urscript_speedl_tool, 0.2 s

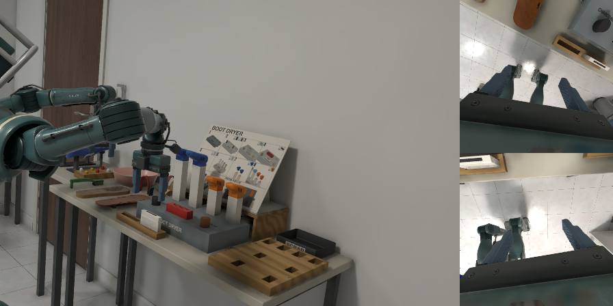R -203 339 1202, 0 100 0, 83 0 -55, 92. L -439 288 1507, 0 100 0, 86 0 -51, 89. Base. Camera 538, 2 16 99, 99 -11 0

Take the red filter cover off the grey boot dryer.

speedl(in_tool([0.000, 0.000, 0.000, 0.00, 0.00, 0.00]), a=5) # right
rq_move(134) # right
speedl(in_tool([-0.051, -0.008, 0.075, 0.00, 0.00, -1.11]), a=5) # left
rq_move(138) # left
set_base([0.000, 0.000, 0.00])
